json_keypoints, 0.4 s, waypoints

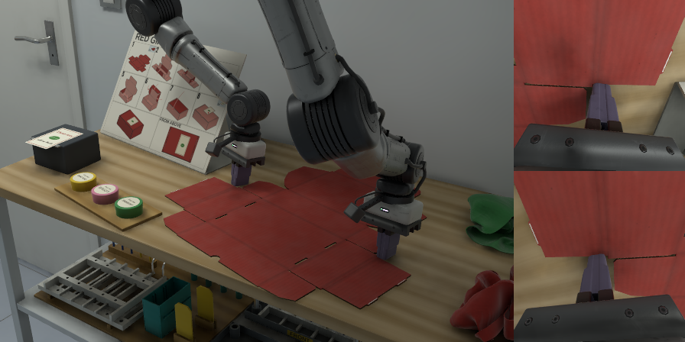R 351 -169 864, -9 -9 -99, -50 87 -4, 0. L 177 207 864, -13 0 -99, -34 94 4, 0. Base. Camera -171 -1025 1472, 27 87 -42, 95 -30 0
{"right": {"points": [361.5, -157.4, 983.5, 355.6, -177.4, 864.9, 345.7, -160.0, 864.1]}, "left": {"points": [192.3, 207.0, 983.4, 173.7, 216.0, 864.8, 180.5, 197.2, 864.0]}, "base": [0.0, 0.0, 0.000]}

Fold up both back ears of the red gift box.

{"right": {"points": [333.1, -160.8, 986.0, 349.0, -168.0, 866.8, 338.9, -150.7, 866.1]}, "left": {"points": [170.2, 187.8, 985.7, 175.1, 205.1, 866.6, 182.0, 186.4, 865.8]}}
